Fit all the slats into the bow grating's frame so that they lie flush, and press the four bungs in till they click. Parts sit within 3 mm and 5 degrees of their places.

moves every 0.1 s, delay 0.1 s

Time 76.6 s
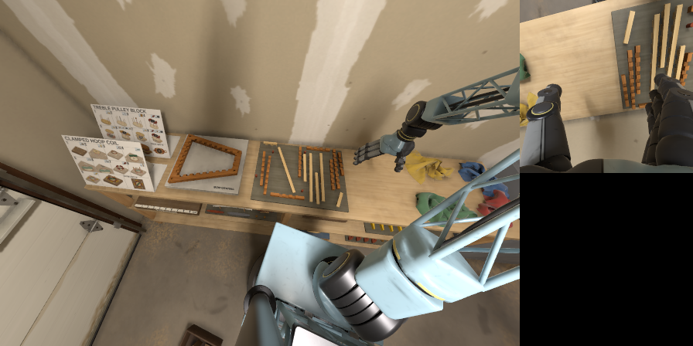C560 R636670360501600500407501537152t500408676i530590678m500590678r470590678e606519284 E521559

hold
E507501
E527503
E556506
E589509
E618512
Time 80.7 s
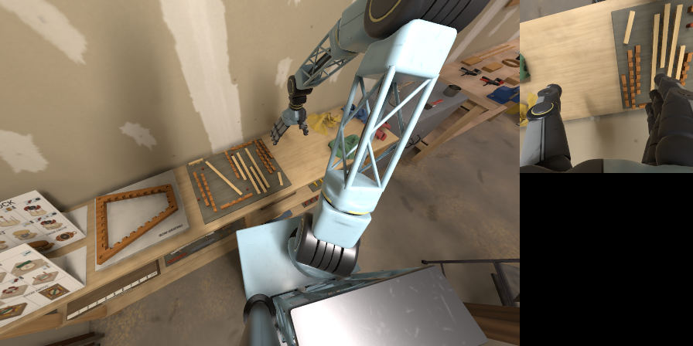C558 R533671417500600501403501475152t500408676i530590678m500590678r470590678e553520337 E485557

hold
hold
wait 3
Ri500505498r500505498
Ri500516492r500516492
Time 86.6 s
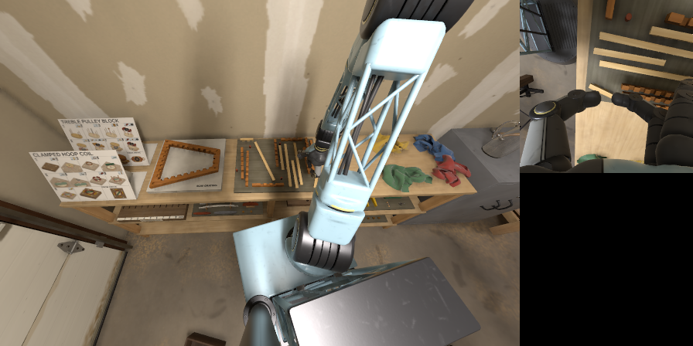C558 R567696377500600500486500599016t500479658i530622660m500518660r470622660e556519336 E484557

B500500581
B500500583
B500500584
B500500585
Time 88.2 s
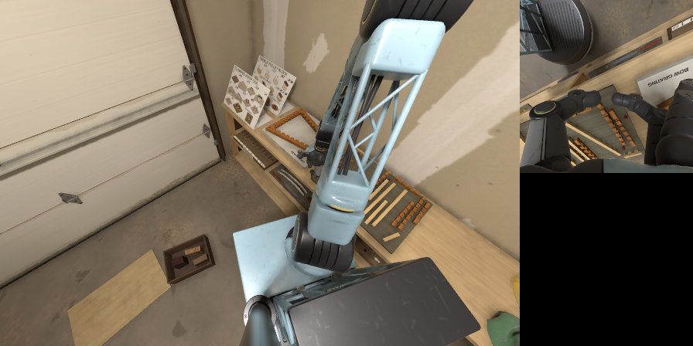C558 R567696377500600500486500599016t500479658i530622660m500518660r470622660e555519336 E484557

B500500560
B500500555
B500500551
B500500546
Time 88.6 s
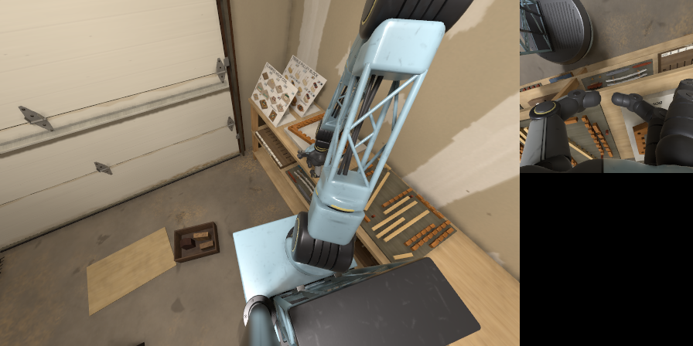C558 R567696377500600500486500599016t500479658i530622660m500518660r470622660e555519336 E484557

R501500499 B500500541
B500500535
B500500530
B500500525
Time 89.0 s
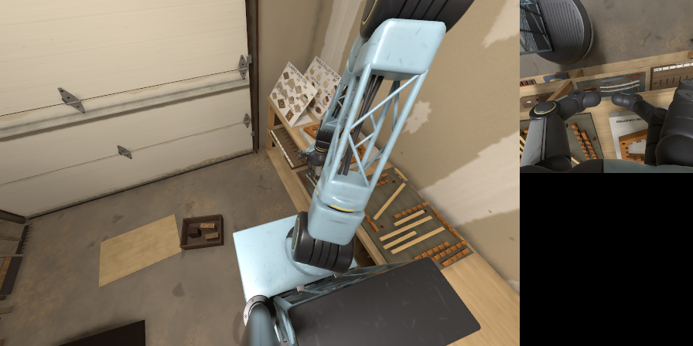C558 R567696377500600500486500599016t500479658i530622660m500518660r470622660e555519336 E484557

B500500519
B500500513
R501500500 B500500508
B502500503
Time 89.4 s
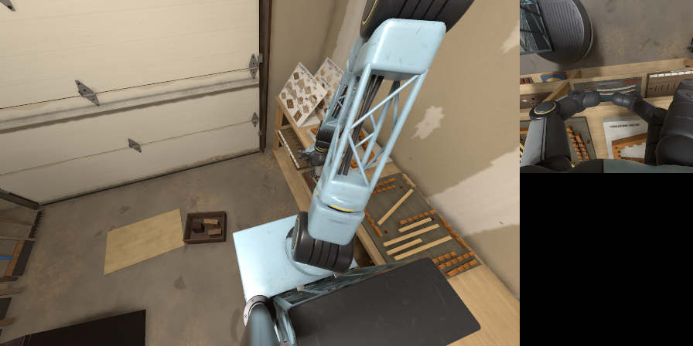C558 R567696377500600500486500599016t500479658i530622660m500518660r470622660e554519336 E484557

B510500500
B521500499
B534500499
B545500499
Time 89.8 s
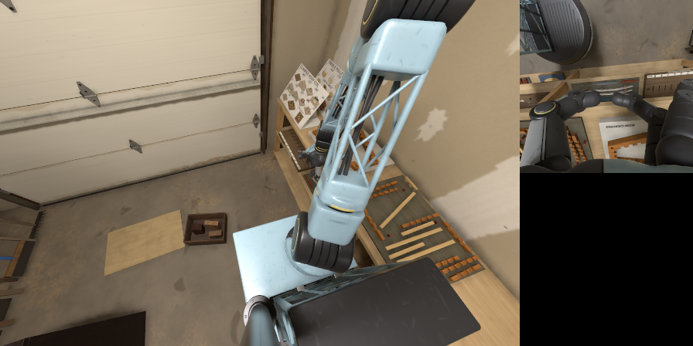C558 R567696377500600501486499599016t500479658i530622660m500518660r470622660e554519335 E484557

B554500499
B561500499
B566500499
B568500499
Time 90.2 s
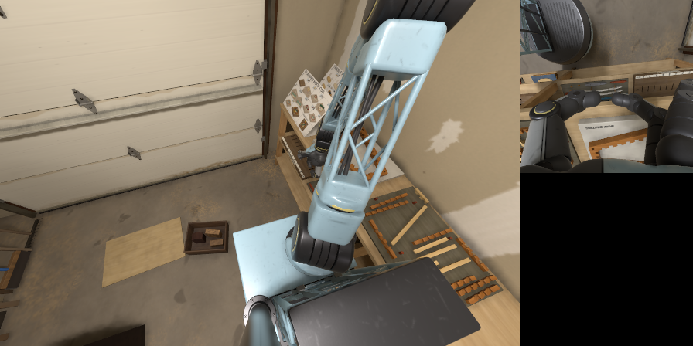C558 R567696377500600500486500599016t500479658i530622660m500518660r470622660e555519333 E484557

B568500500
B566500500
B562500500
B555500499
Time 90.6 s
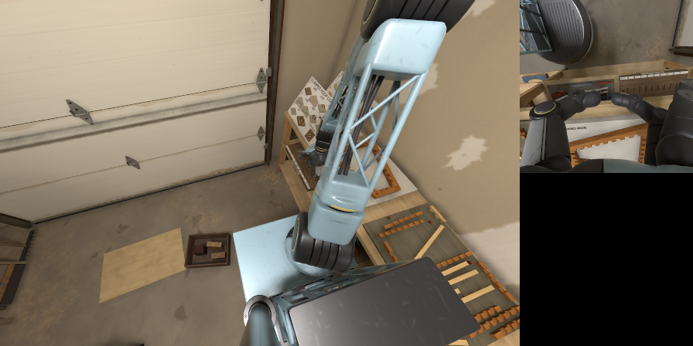C558 R567696377500600500486500599016t500479658i530622660m500518660r470622660e555519333 E484557

R500500499500501500500 B546500499
B536500499
R501499499500500500500 B524500500
B511500500
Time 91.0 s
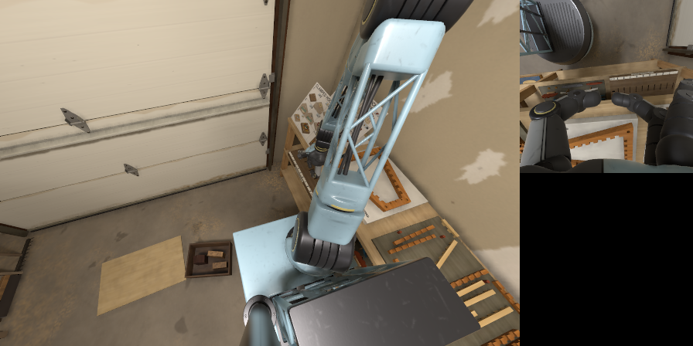C558 R567696377500600500487500599016t500479658i530622660m500518660r470622660e554519335 E484557

B503500498
B500500492
B500500485
B499500477
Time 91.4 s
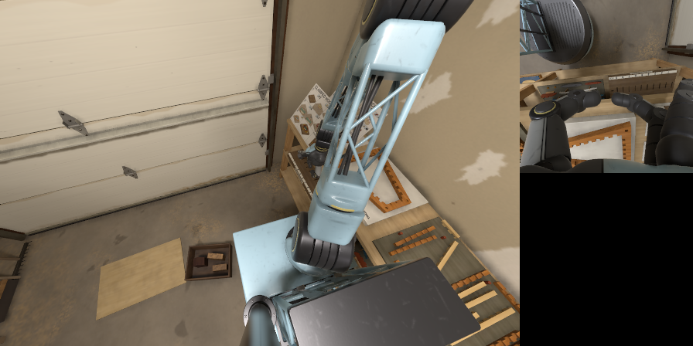C558 R567696377500600500487500599016t500479658i530622660m500518660r470622660e553519337 E484557

B499500470
B500500463
B500500458
B500500452
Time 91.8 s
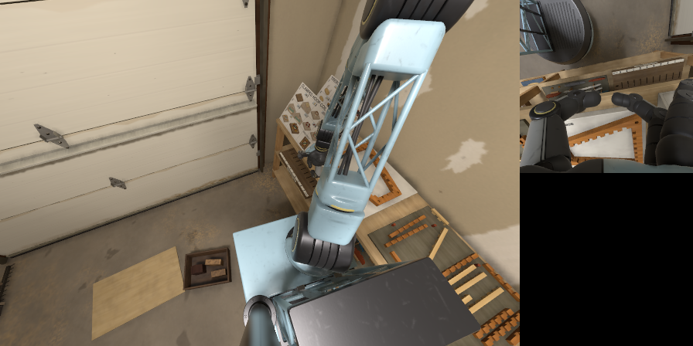C558 R567696377500600500487500599016t500479658i530622660m500518660r470622660e553519337 E484557

R501500499 B500500446
B500500440
B500500435
B500500431
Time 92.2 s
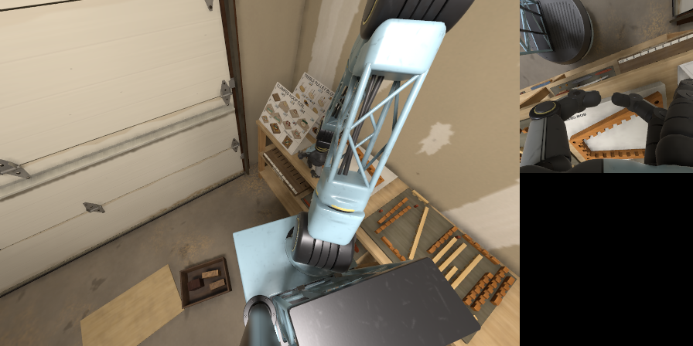C558 R568696377500600500487500599016t500479658i530622660m500518660r470622660e552519337 E484557

B500500427
R501500500 B500500424
B500500421
B500500419
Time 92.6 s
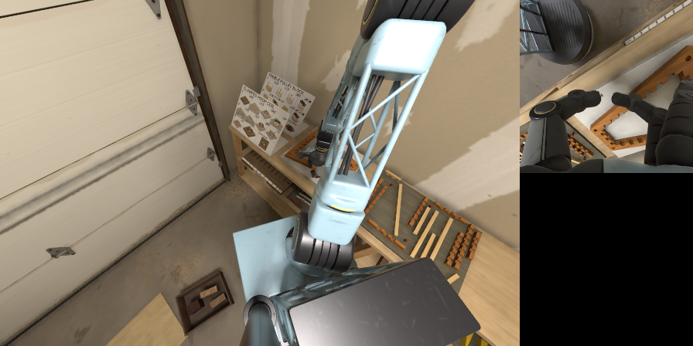C558 R568696377500600500487500599016t500479658i530622660m500518660r470622660e552519337 E484557

B500500417
B500500416
B500500416
B500500417
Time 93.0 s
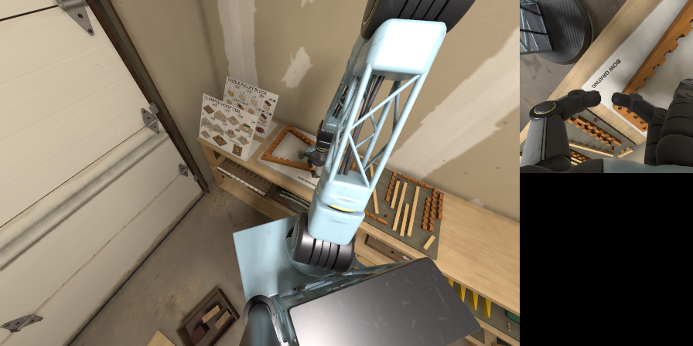C558 R568696377500600500487500599016t500479658i530622660m500518660r470622660e552519337 E484557

B500500418
B500500420
B500500422
B500500424
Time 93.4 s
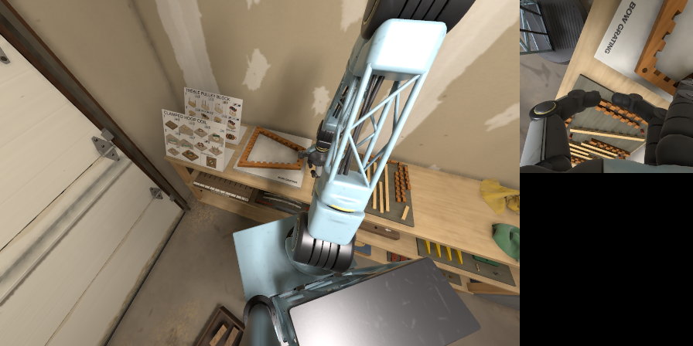C558 R568696377500600500487500599016t500479658i530622660m500518660r470622660e552519337 E484557

B500500427
B500500432
B500500437
B500500441
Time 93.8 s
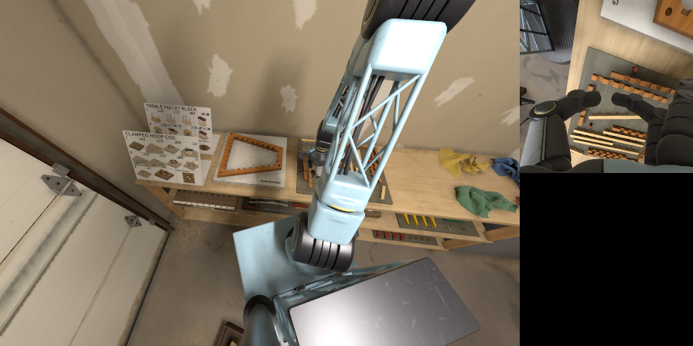C558 R568696377500600500487500599016t500479658i530622660m500518660r470622660e552519337 E484557

R499500500 B500500446
B500500452
B500500459
B500500465
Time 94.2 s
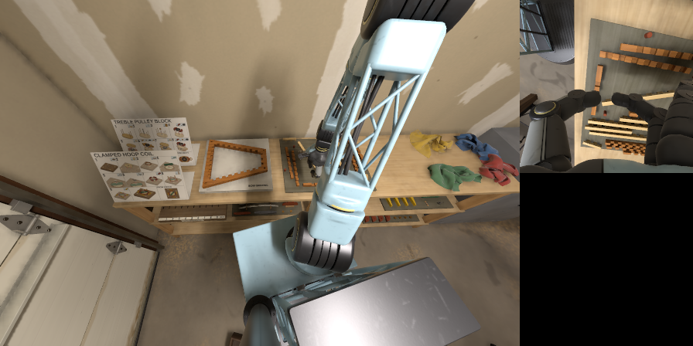C558 R568696377500600500487500599016t500479658i530622660m500518660r470622660e553519337 E484557

B500500472
B500500479
R499499500 B500500486
B500500493
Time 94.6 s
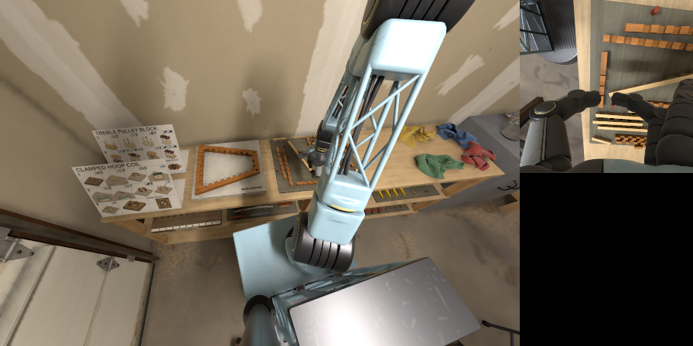C558 R567696377500600500487500599016t500479658i530622660m500518660r470622660e554519337 E484557

R499500500
hold
hold
hold
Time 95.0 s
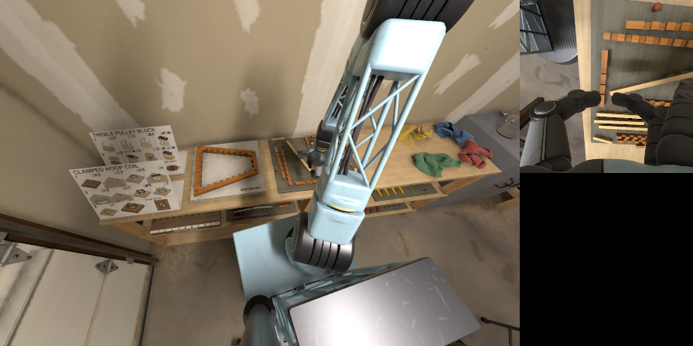C558 R567696377500600500487500599016t500479658i530622660m500518660r470622660e554519336 E484557

R502505499501500500500
R503512498503501500500
R506522497505501501500
R507528496506501501500
R508531496506501501500
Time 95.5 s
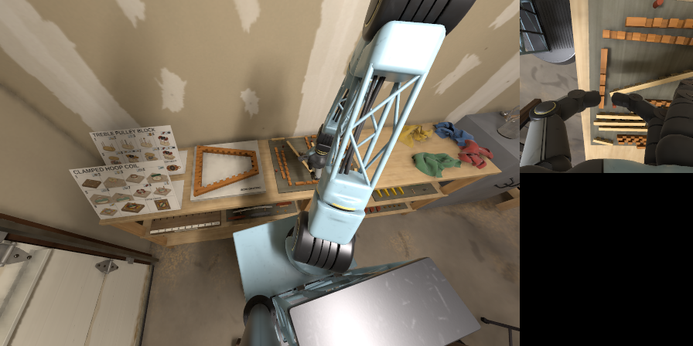C558 R568700376500600504487496599016t500479658i530622660m500518660r470622660e558522339 E484557

R505530497
R503527498503500500500
R501524499502500500500
R501519499
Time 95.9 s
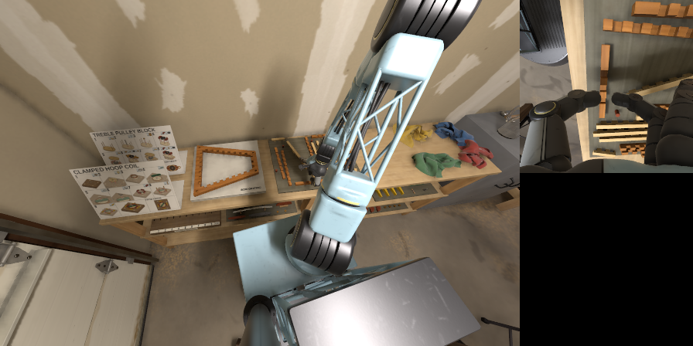C558 R571713375499600509488491599016t500479658i530622660m500518660r470622660e569530348 E484557

R501513500
R500506500
hold
hold
